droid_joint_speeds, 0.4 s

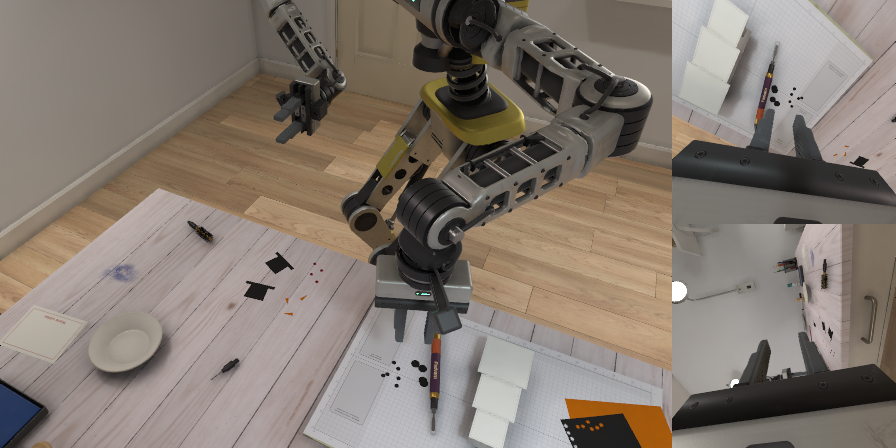R joints 93 9 -139 120 -36 -79 -138, 402 82 134, 71 71 0, 1 -1 -100, 40. L joints 25 91 -30 79 91 -85 55, 345 599 105, 0 1 -100, 92 -40 0, 27. Torso joints 341. Camera 566 953 666, -22 -71 -67, -95 31 -1

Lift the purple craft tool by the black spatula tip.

[0.00, 0.00, 0.00, 0.00, 0.00, 0.00, 0.00, 0.63, -0.13, 0.03, -0.18, -0.34, 0.16, 0.27, -0.55, 0.71, 0.000]
